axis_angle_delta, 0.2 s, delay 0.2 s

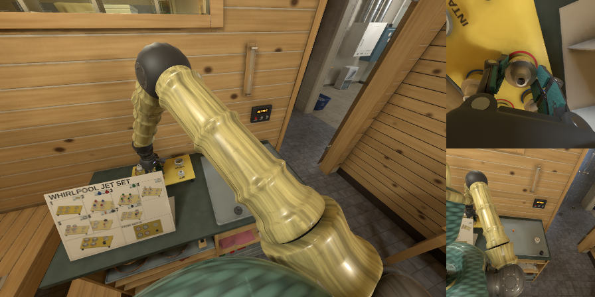R 788 120 84, 0 0 -100, -75 66 0, 55. Base. Head -22 40. Camera 130 -32 754, 71 -28 -64, -37 -93 0

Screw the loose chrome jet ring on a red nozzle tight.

position: -0.1 0.0 -0.1; rotation: -0.18 0.10 0.98 0.3; gripper: 6.7
base: 0.0 0.0 0.0
head: 0.1 0.0
